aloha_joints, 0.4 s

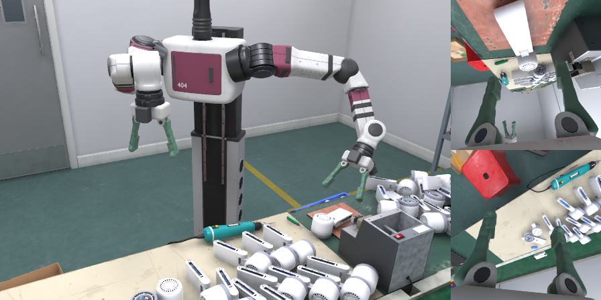R joints 86 -5 36 -164 115 -150, 526 56 310, 0 0 -100, 0 100 0, 100. L joints -56 73 84 -14 38 58, 214 517 114, 61 -31 -73, 46 89 0, 100. Torso joints 761. Camera 1345 526 710, -87 -30 -40, -32 95 1
[-0.981, 1.278, 1.474, -0.244, 0.664, 1.020, 1.00, 1.508, -0.091, 0.627, -2.860, 2.009, -2.617, 1.00, 0.761]

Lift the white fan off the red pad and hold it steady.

[-0.806, 1.130, 1.267, -0.674, 0.737, 1.258, 0.74, 1.508, -0.090, 0.626, -2.860, 2.009, -2.618, 1.00, 0.761]
